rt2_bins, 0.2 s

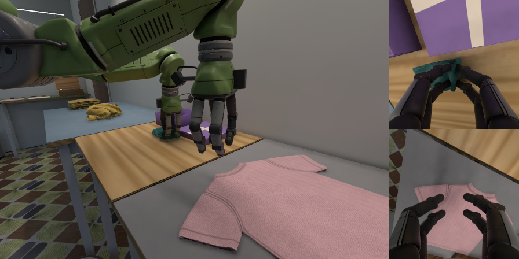R 459 -347 111, 0 1 -100, 86 52 1, 36, tips 18 -26 146, 18 26 147, -18 26 146, -18 -26 146. L 532 20 32, 4 21 -98, -15 -97 -22, 4, tips 18 8 148, 18 -12 148, -18 -12 147, -18 10 147. Base. Camera 242 -617 241, 51 81 -28, 84 -54 -4

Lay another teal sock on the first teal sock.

0 128 128 128 128 128 128 183 128 128 128 128 128 128 128 128 128 128 128 128 127 136 142 104 131 143 255 128 126 128 128 128 128 128 130 128 128 126 128 128 128 128
